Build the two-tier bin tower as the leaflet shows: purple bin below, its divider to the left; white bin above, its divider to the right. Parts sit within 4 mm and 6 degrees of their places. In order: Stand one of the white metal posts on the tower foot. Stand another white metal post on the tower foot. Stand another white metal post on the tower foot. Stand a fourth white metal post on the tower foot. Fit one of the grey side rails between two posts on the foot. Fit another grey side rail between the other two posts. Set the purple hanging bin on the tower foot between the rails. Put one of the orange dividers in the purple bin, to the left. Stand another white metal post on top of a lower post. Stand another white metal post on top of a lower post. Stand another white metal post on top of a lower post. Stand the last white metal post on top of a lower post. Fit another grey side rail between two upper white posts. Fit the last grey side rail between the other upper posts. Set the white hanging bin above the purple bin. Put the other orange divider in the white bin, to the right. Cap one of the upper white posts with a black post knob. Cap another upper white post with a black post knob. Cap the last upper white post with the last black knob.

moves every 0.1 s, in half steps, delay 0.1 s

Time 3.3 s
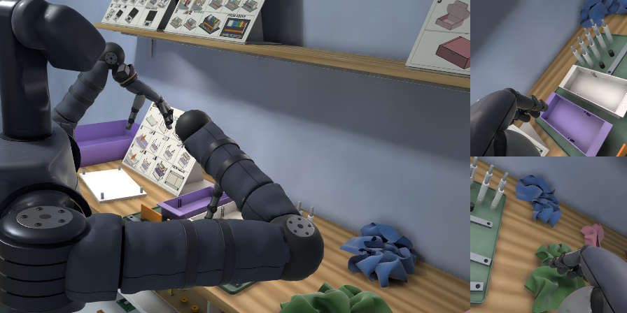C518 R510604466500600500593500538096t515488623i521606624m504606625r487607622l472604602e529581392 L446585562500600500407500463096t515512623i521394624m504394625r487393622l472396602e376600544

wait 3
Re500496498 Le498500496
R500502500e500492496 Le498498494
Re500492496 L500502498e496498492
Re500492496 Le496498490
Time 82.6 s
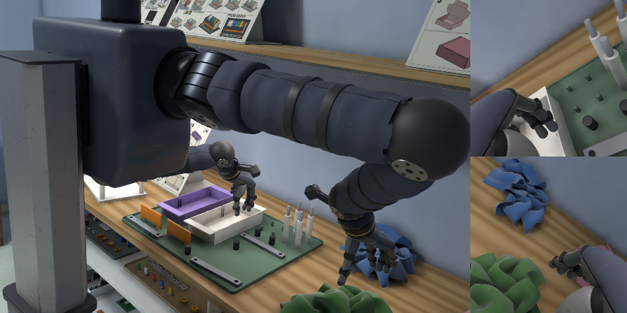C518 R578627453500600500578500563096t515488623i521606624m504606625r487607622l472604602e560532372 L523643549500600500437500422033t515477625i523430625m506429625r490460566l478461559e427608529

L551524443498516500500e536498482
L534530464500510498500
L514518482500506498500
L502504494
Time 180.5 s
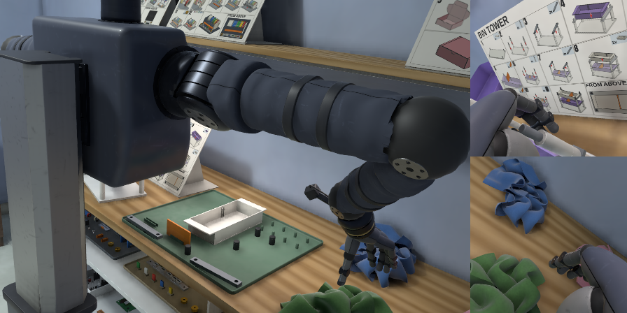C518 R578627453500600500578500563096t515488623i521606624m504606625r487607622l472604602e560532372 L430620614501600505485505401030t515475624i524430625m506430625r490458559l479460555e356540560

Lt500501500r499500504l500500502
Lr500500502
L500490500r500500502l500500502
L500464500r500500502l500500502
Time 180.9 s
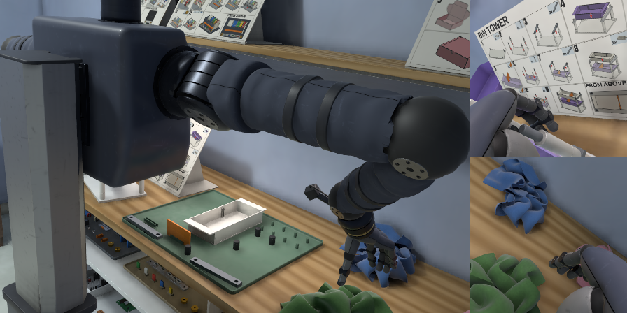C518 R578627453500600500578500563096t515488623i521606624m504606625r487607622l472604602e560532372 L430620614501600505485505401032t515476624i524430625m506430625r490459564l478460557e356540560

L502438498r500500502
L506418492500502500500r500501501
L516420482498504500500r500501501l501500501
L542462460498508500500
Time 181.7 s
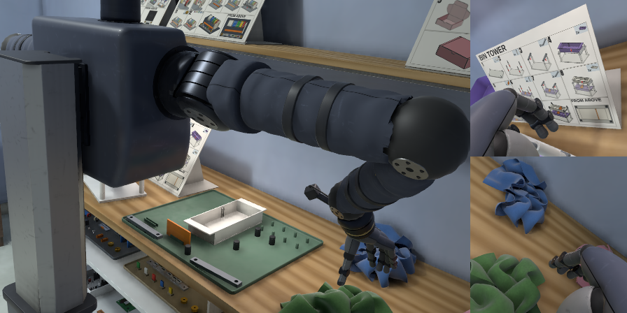C518 R578627453500600500578500563096t515488623i521606624m504606625r487607622l472604602e560532372 L444606600502600504477504403032t515476624i524430625m506430625r490460566l479460559e360542563

L571532427500512500500e556546531
L569532429498510500500e560542531
L569532427498510500500
L567532425498510500500
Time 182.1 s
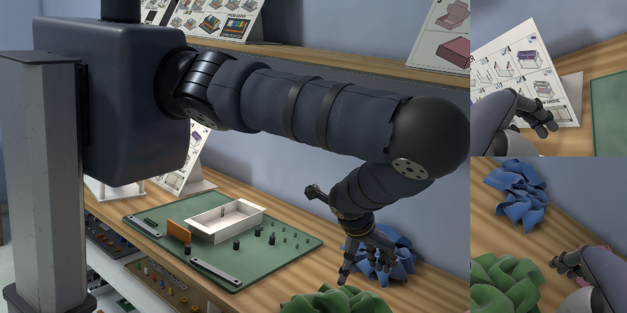C518 R578627453500600500578500563096t515488623i521606624m504606625r487607622l472604602e560532372 L460613584502600503469504405032t515476624i524430625m506430625r490460566l479460559e374552569

L563532423498510500500
L561532421500512500500
L557532417500512500500
L553532415500510500500e578554499
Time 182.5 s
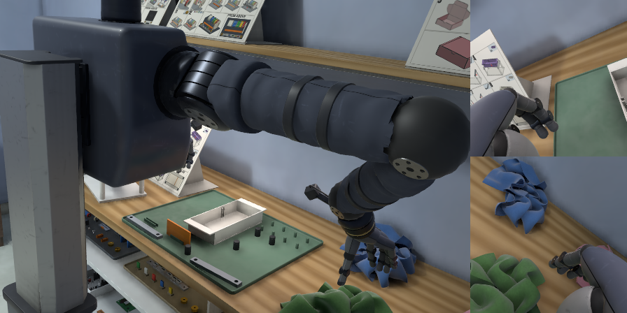C518 R578627453500600500578500563096t515488623i521606624m504606625r487607622l472604602e560532372 L473620567502600502461503408032t515476624i524430625m506430625r490460566l479460559e389565571

L551534415498510502500e580550493
L549532414498512502500e578552485
L547532412498510500500e576554477
L543532410500510500500e574552473
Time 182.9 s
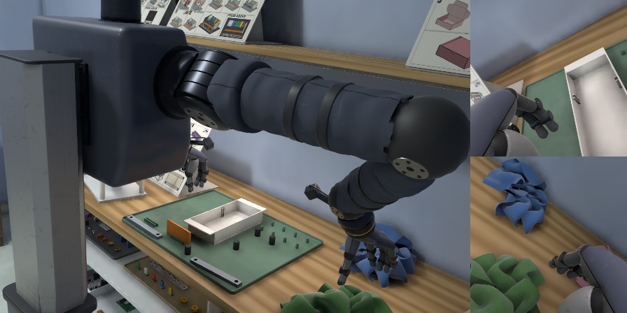C518 R579627453500600500578500563096t515488623i521606624m504606625r487607622l472604602e560532372 L484627548501600501454502411032t515476624i524430625m506430625r490460566l479460559e406577568

L539532408500512500500e572548467
L537532408498510500500e568548461
L535530406498510500500e566546455
L533530406500510502500e566542451
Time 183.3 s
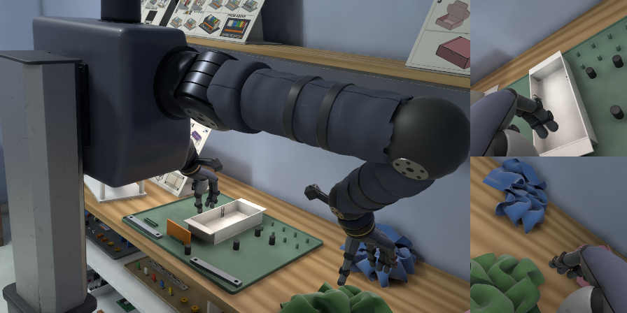C518 R578627453500600500578500563096t515488623i521606624m504606625r487607622l472604602e560532372 L493634528501600501448501415032t515476624i524430625m506430625r490460566l479460559e422587560

L535532408500512500500e563538445
L535532406498512500500e559536443
L531534414498510500500e551530443
L523540434500508500500
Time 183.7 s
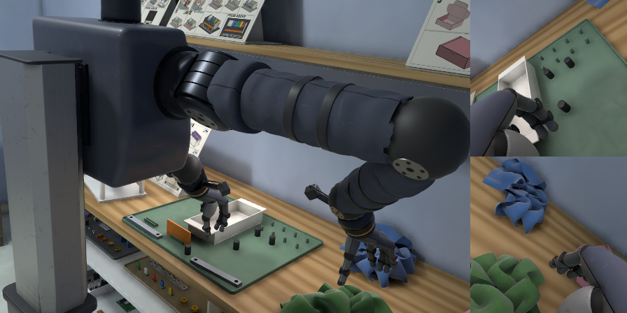C518 R579627453500600500578500563096t515488623i521606624m504606625r487607622l472604602e560532372 L501641508500600500441500420032t515476624i524430625m506430625r490460566l479460559e435595548

L516538458500506500500
L506522480
hold
hold
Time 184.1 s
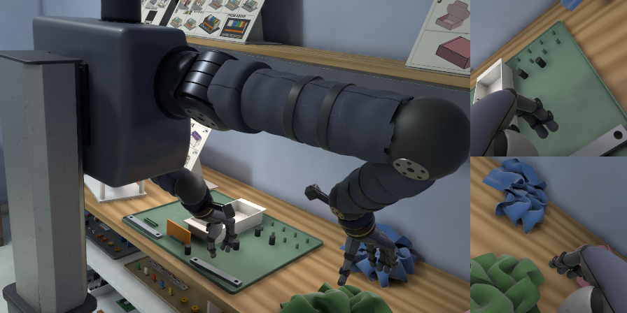C518 R579627453500600500578500563096t515488623i521606624m504606625r487607622l472604602e560532372 L504647500500600501438500422032t515476624i524430625m506430625r490460566l479460559e437597543

L500500502
L500508502
L500530502
L500548500
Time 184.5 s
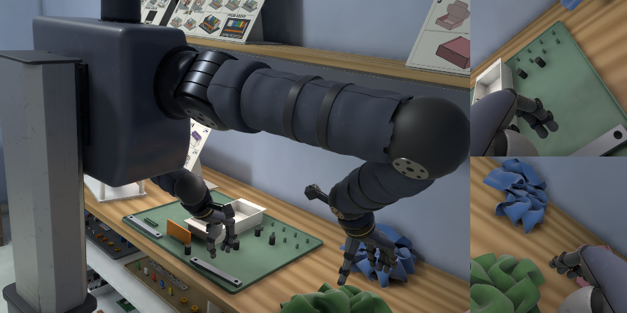C518 R579627453500600500578500563096t515488623i521606624m504606625r487607622l472604602e560532372 L504649500500600500438500422032t515476624i524430625m506430625r490460566l479460559e436598543

L498548500e496506494
L498536500
L500518502
hold
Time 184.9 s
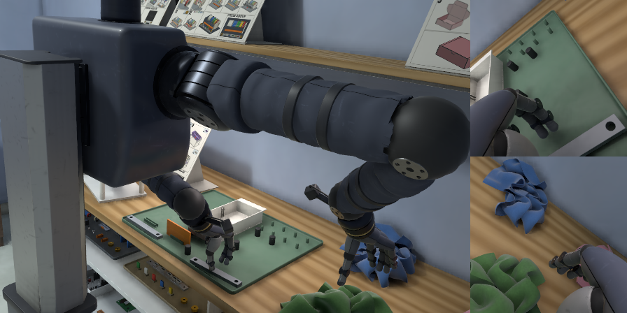C518 R578627453500600500578500563096t515488623i521606624m504606625r487607622l472604602e560532372 L503658500500600500438500422032t515476624i524430625m506430625r490460566l479460559e436599541

L502500504
L504500506
L508500510
L510500514
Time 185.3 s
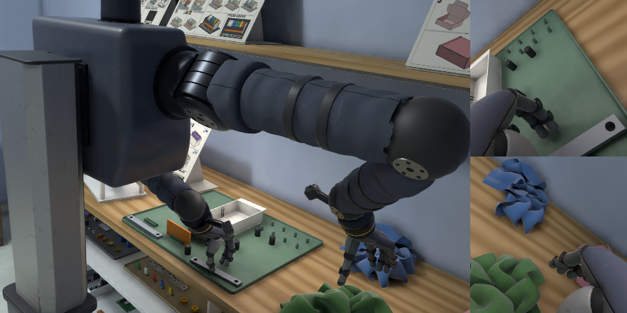C518 R578627453500600500578500563096t515488623i521606624m504606625r487607622l472604602e560532372 L504658501500600500438500422033t515477624i524430625m506430625r490460566l479460559e436599542

L512502518
L514502518
L512502518
L510496516t501497500
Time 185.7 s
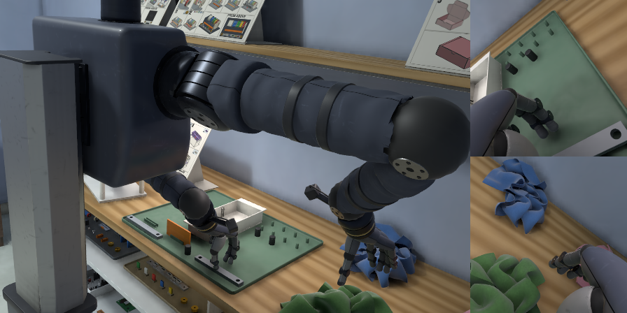C518 R578627453500600500578500563096t515488623i521606624m504606625r487607622l472604602e560532372 L507658504500600500438500422034t515479624i524430625m506430625r490460566l479460559e436598543

L506482508
L500472496
L490476484e504496502
L484484478t500501500
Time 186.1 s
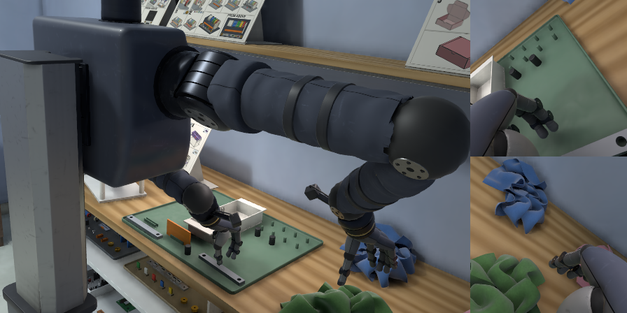C518 R579627453500600500578500563096t515488623i521606624m504606625r487607622l472604602e560532372 L508654505500600500438500422031t515476624i524430625m506430625r490460566l479460559e437597544

L488492486
hold
hold
L500510500500510500500
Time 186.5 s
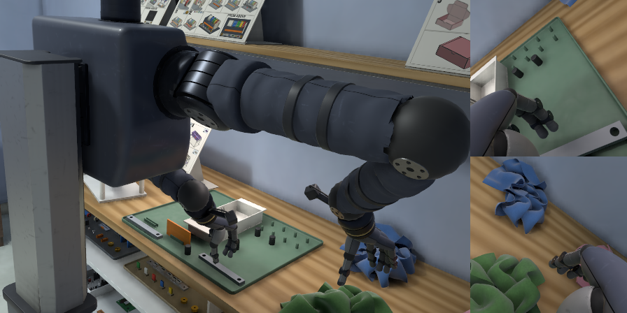C518 R578627453500600500578500563096t515488623i521606624m504606625r487607622l472604602e560532372 L506653503500600500438500422032t515477624i524430625m506430625r490460566l479460559e437597544

L498520498500520500500
L498524498500520500500
L500526498500516500500
L500524500
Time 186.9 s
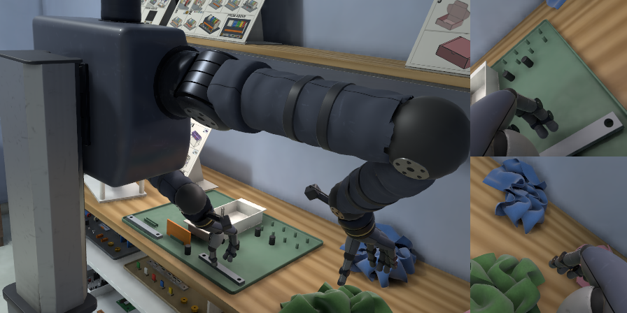C518 R578627453500600500578500563096t515488623i521606624m504606625r487607622l472604602e560531372 L505657502500600501429500430032t515477624i524430625m506430625r490460566l479460559e435596546

L500520500
hold
hold
L498502500
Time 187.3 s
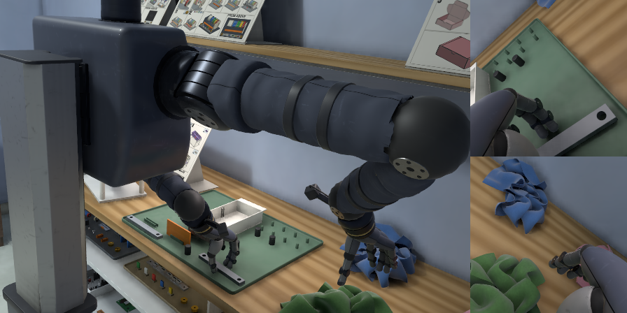C518 R578627453500600500578500563096t515488623i521606624m504606625r487607622l472604602e560531372 L505660502500600500427500431032t515477624i524430625m506430625r490460566l479460559e435597545

hold
Lt500496500i500504500m500504500
Lt500490500i500505500m500510500
Li500505500m500505500
L500502502500500500500t500494500i500505500m500505500
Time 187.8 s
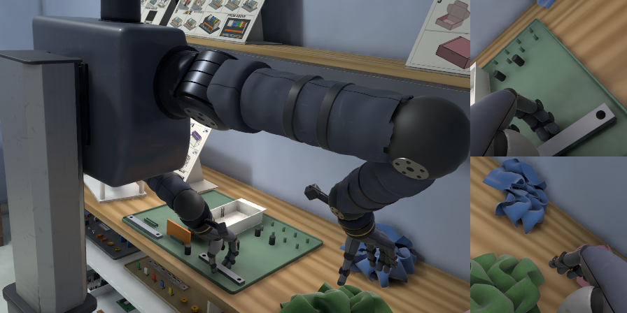C518 R578627453500600500578500563096t515488623i521606624m504606625r487607622l472604602e560531372 L505660502500600500427500431023t515473625i524434625m506437625r490460566l479460559e435597545

Lt500494499i500505500m500503500
Li500502499m500503499
L500498504t501488497i499504499m500505498r500500498l500500498
L500474504t502481494i499506498m500507497r500500497e506490512
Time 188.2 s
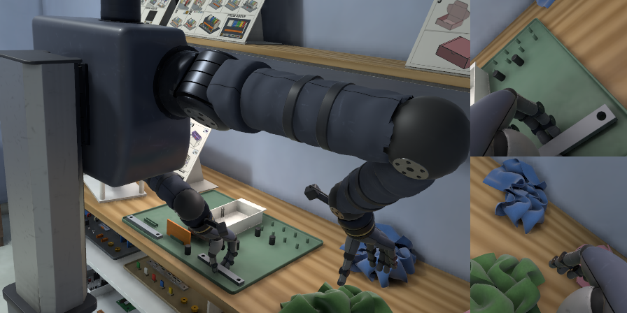C518 R578627453500600500578500563096t515488623i521606624m504606625r487607622l472604602e560532372 L505660502500600500427500431017t515470625i524438625m506439625r490460566l479460559e434597545

L498446506i499507498m500508497l501500497e506484520
L480434524i499508498r500500497e486476536
L460436548i499508497m499509496r500500497l501500498e463468552
L447448569r500500497l500500498e441460563
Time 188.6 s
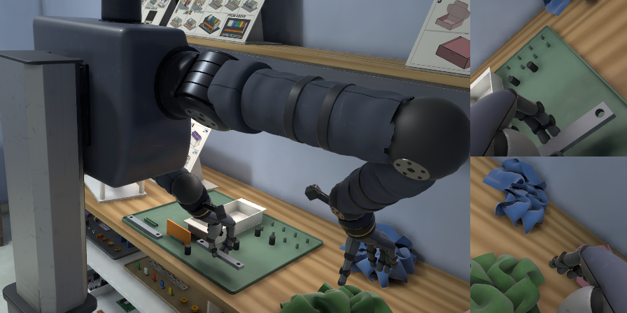C518 R579627453500600500578500563096t515488623i521606624m504606625r487607622l472604602e560532372 L501647508500600500427500431015t515468624i524438625m507438625r490460562l479460556e431592553

L439458577t501486496r500500497l500500498e425456563
L435464579e417450559
L437464579t501484495r500499497l500499498e413442555
L439464581e406436547
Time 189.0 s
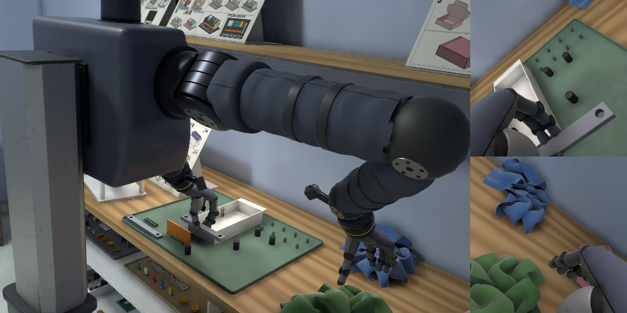C518 R578627453500600500578500563096t515488623i521606624m504606625r487607622l472604602e560532372 L487639525500600500427500431015t515469624i524438625m506439625r490460559l479460554e414581566

L437464581e400432537
L437464581m500508497r500499498l500499498e398428527
L437464579e396426515
L437464579e392424503
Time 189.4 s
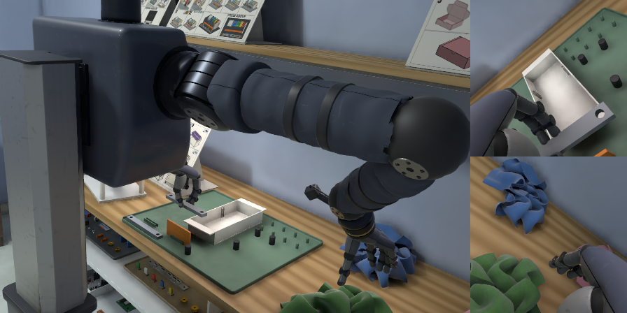C518 R578627453500600500578500563096t515488623i521606624m504606625r487607622l472604602e560532372 L474631542500600500427500431015t515469624i524438625m506439625r490459557l478459551e391565572

L437466579r499498499e396420493
L437464581
L437464581
L437464579t501485495
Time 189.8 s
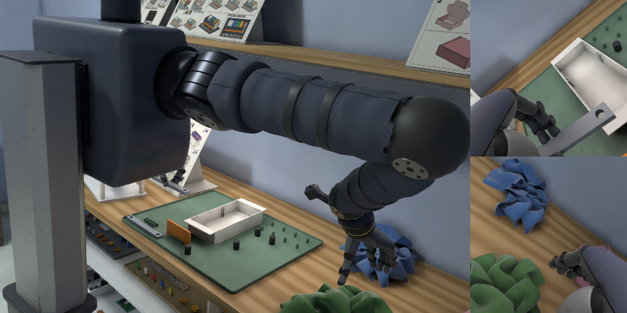C518 R579627453500600500578500563096t515488623i521606624m504606625r487607622l472604602e560532372 L460623560500600500427500431015t515469624i524438625m506439625r490457556l478458551e369548568

L437464579
L437464581
L437464581
L437464579500492500500
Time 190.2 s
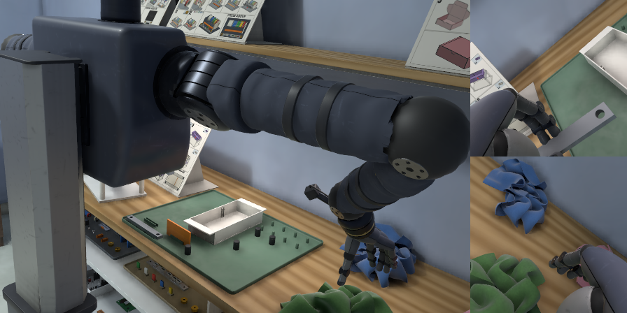C518 R578627453500600500578500563096t515488623i521606624m504606625r487607622l472604602e560532372 L446615577500600500427500431015t515469624i524439625m506439625r490457556l478458551e353536557

L437464579500484500500
L439464579500474500500
L439466577500466500500
L439466577500464500500
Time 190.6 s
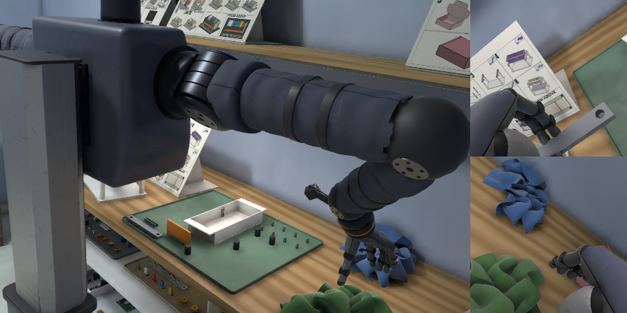C518 R578627453500600500578500563096t515488623i521606624m504606625r487607622l472604602e560532372 L433607594500600500441500419015t515469624i524439625m506439625r490457556l478458551e346531549

L439464577500464500500
L439464577500462502500e490502490
L439466577500462502500
L441466579502464500500
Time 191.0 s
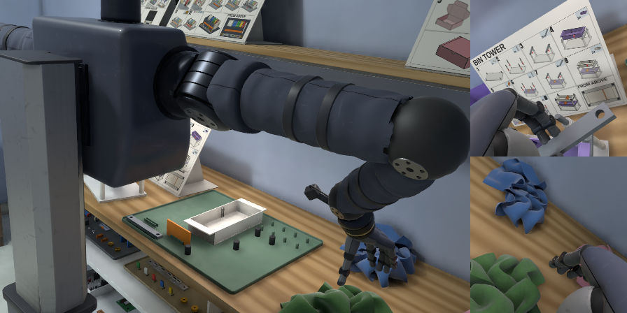C518 R578627453500600500578500563096t515488623i521606624m504606625r487607622l472604602e560532372 L419600611500600500465500406015t515469624i524439625m506439625r490457556l478458551e344530546

L439466577502464500500
L441464577500464500500
L441464577500464502500
L441466577500464502500
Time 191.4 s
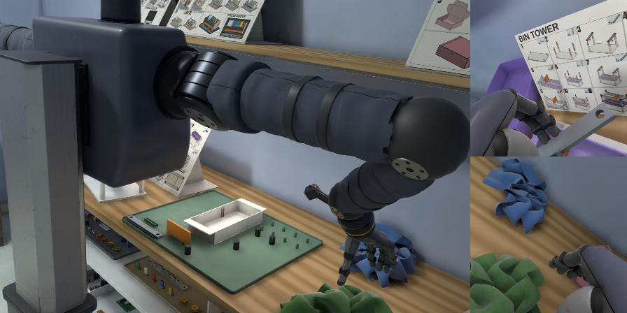C518 R578627453500600500578500563096t515488623i521606624m504606625r487607622l472604602e560532372 L406592627500600500492500400015t515469624i524439625m506439625r490457556l478458551e345531548

L441466577502464500500
L439466577502462500500
L439468577500462502500
L439482577500464502500
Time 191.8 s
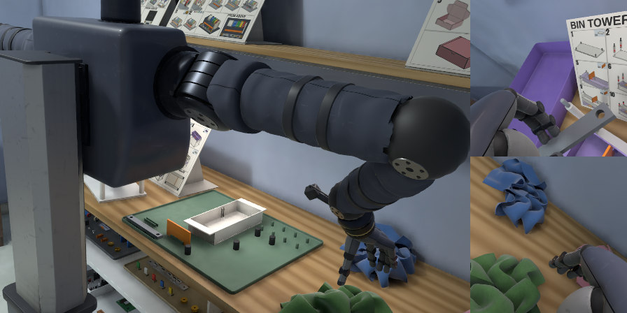C518 R578627453500600500578500563096t515488623i521606624m504606625r487607622l472604602e560532372 L393585644501600499520499402015t515469624i524439625m506439625r490457556l478458551e350532554

L441504577502464502500
L453542560502464502500
L468572542502466502500
L482578522502472502500
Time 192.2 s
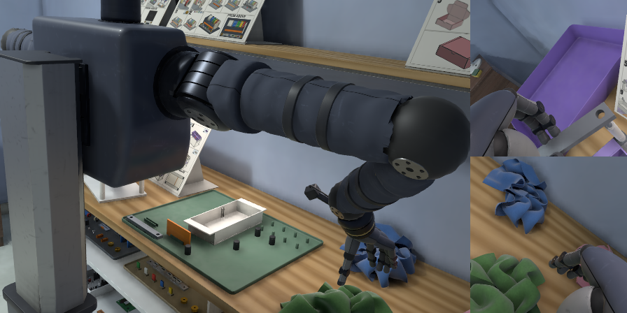C518 R578627453500600500578500563096t515488623i521606624m504606625r487607622l472604602e560532372 L382592657500600500545499411015t515469624i524439625m506439625r490457556l478458551e359536562

L494564506502480500500e520510518
L500536500502490500500
L502510498
L500502498500498502500
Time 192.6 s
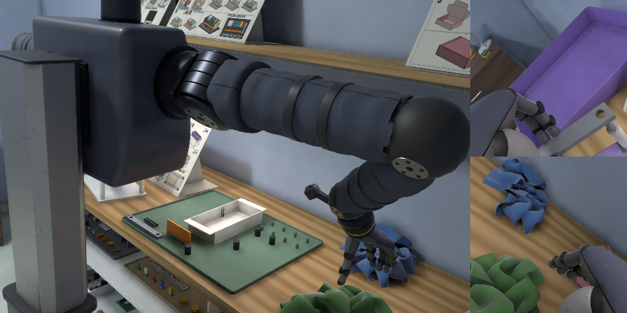C518 R578627453500600500578500563096t515488623i521606624m504606625r487607622l472604602e560532372 L382601658500600500553500415015t515469624i524439625m506439625r490457556l478458551e361537564

hold
hold
L500502500500502500500
L502504500498504502500
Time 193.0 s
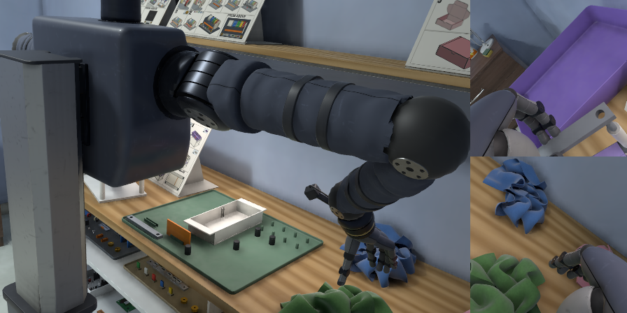C518 R578627453500600500578500563096t515488623i521606624m504606625r487607622l472604602e560532372 L382602658500600500554500416015t515469624i524439625m506439625r490457556l478458551e362537565

L502504500
L502504500498502500500
L500502500498502500500
hold
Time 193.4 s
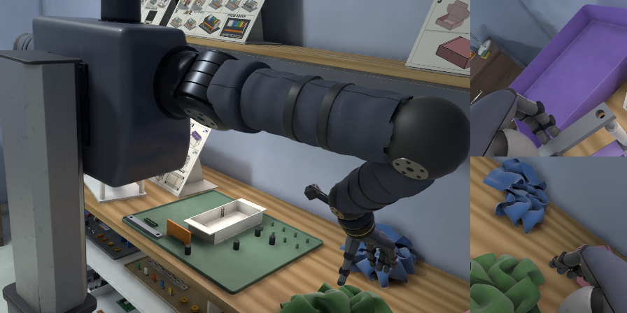C518 R578627453500600500578500563096t515488623i521606624m504606625r487607622l472604602e560532372 L382602658499600499552499415015t515469624i524439625m506439625r490457556l478458551e362538565

hold
L502500500
L502502500502500500500
L500502498502500502500
L500502498502500502500
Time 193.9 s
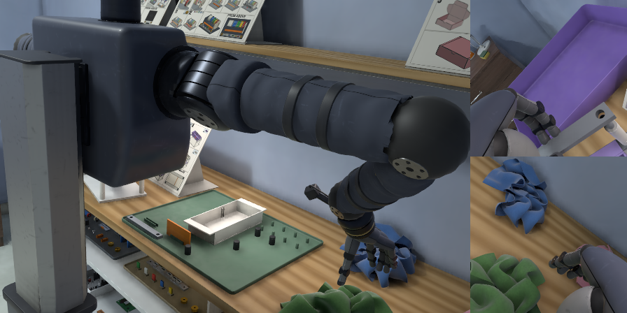C518 R578627453500600500578500563096t515488623i521606624m504606625r487607622l472604602e560532372 L382603659499600499552500415015t515469624i524439625m506439625r490457556l478458551e362538565

L500504500
L498506500
L498506500
L500504500
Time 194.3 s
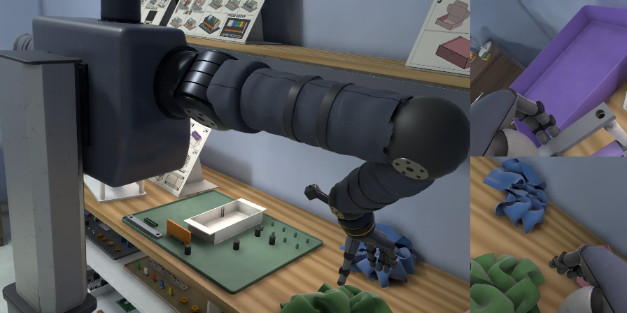C518 R578627453500600500578500563096t515488623i521606624m504606625r487607622l472604602e560532372 L382604658498600500552501415015t515469624i524439625m506439625r490457556l478458551e362538565

hold
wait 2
L500500500
L500504500
L500508500
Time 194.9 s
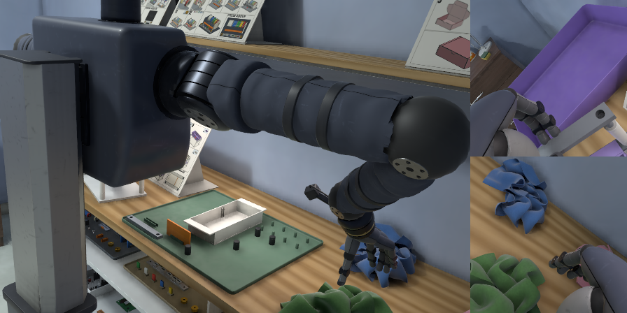C518 R578627453500600500578500563096t515488623i521606624m504606625r487607622l472604602e560532372 L382604658498600500552501415015t515469624i524439625m506439625r490457556l478458551e363538565

L500510500
L500510500
L500510498
L500510498
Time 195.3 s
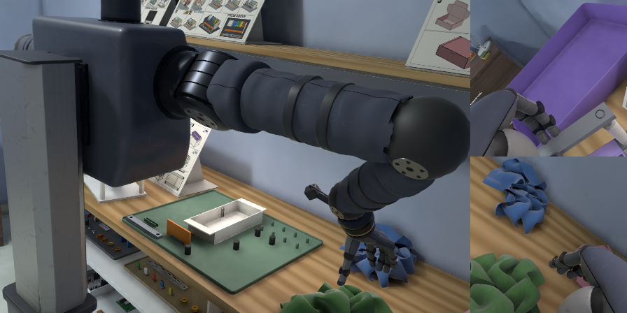C518 R578627453500600500578500563096t515488623i521606624m504606625r487607622l472604602e560532372 L382606659498600500552501415015t515469624i524439625m506439625r490457556l478458551e363539565

L500512500
L500512500
L500510500
L500510500
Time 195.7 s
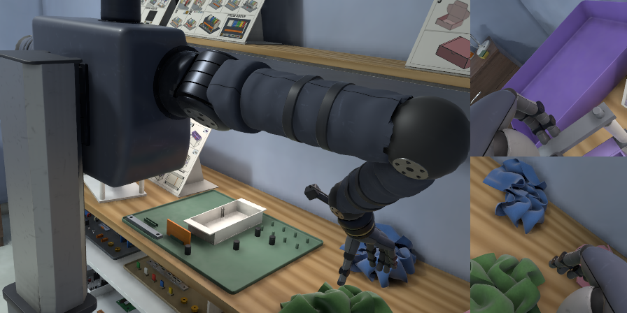C518 R578627453500600500578500563096t515488623i521606624m504606625r487607622l472604602e560532372 L382609658498600500552501415015t515469624i524439625m506439625r490457556l478458551e363540566

L500510500
L500510500
L500508500
hold
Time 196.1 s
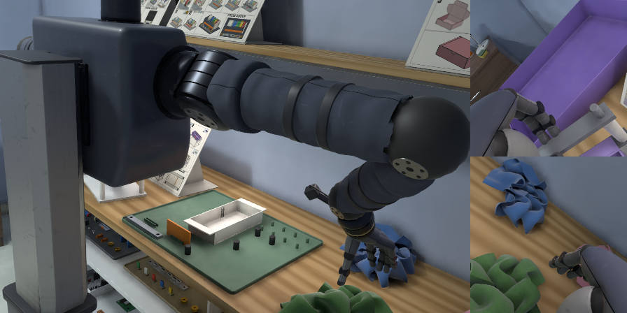C518 R578627453500600500578500563096t515488623i521606624m504606625r487607622l472604602e560532372 L382611659498600500552501415015t515469624i524439624m506439625r490457556l478458551e364540566

hold
L500506500
hold
L500500502
hold
L500502500
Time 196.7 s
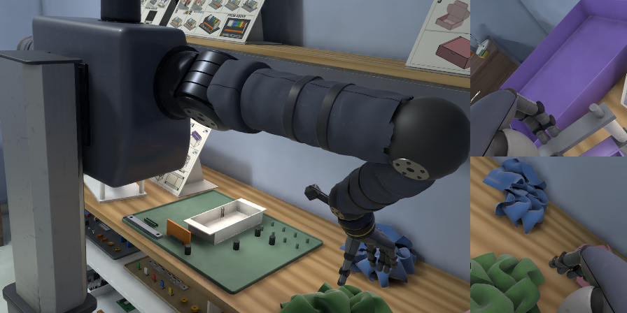C518 R578627453500600500578500563096t515488623i521606624m504606625r487607622l472604602e560532372 L382611659498600500552501415015t515469624i524439624m506439625r490457556l478458551e364540566

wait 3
Lt500487496i499506498m499507497
L500504500t500495499i500502499m500503499
Lt500501500i500499500m500499500
Lt500502500i500498500m500498500
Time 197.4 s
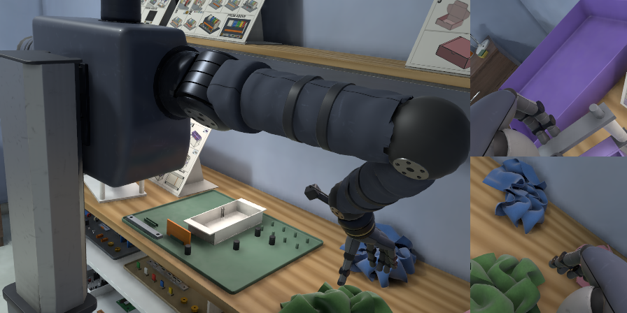C518 R579627453500600500578500563096t515488623i521606624m504606625r487607622l472604602e560532372 L382611658498600500552501415017t515470624i524438624m506438625r490457556l478458551e364540566

L500506500t500503500i500497500m500497500
Lt500504500i500496500m500496500
L500500500t500505500i500494501m500493500r500501502l501502502
Lr500502506l500502505
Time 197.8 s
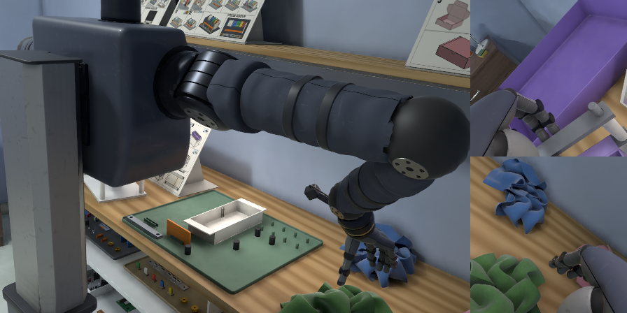C518 R578627453500600500578500563096t515488623i521606624m504606625r487607622l472604602e560532372 L382612658498600500552501415026t514474624i524433625m506434625r490457556l478459551e364540566

Lr500501504l500501504
Lr500501503l500501503
Li500499500r500502504
Ll500500502
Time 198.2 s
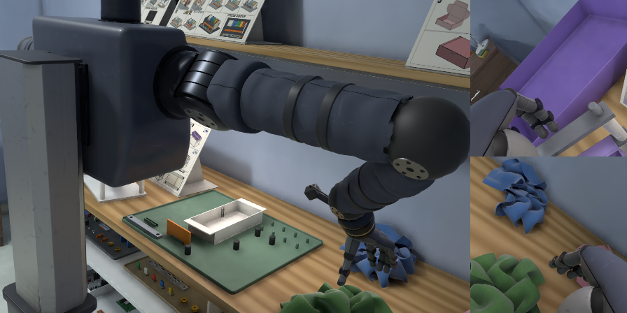C518 R578627453500600500578500563096t515488623i521606624m504606625r487607622l472604602e560532372 L382612658498600500552501415031t514476624i524431625m506430625r490460562l478461556e364540566

L500496500l501500502
L502472498500502500500t501500500r500500502
L504450492500504500500l501500502
L520462464500510500500r500499501
